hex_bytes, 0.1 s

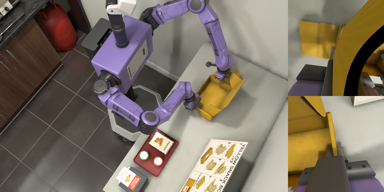R 209 1504 540, 43 82 -39, -61 -5 -79, 14. L 358 1460 722, 12 99 -9, -62 0 -79, 0. Base. Camera 1531, -7 91 40, 100 8 0

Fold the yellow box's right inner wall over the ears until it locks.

800800800800800800F1B800800800800800800F25800800800
